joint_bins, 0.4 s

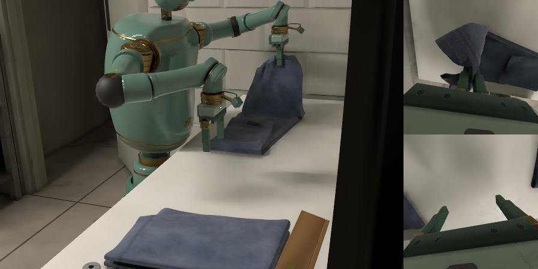R joints 82 78 -71 125 126 -115 85, 390 -354 149, 0 -1 -100, 0 -100 1, 110. L joints 88 79 -61 114 144 -134 85, 411 410 232, 2 0 -100, 0 -100 0, 11. Torso joints 281. Base. Camera 921 -1752 700, -36 87 -33, 93 36 -4

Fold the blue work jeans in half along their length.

128 128 128 128 129 128 128 255 175 97 91 143 156 101 196 19 127 128 128 128
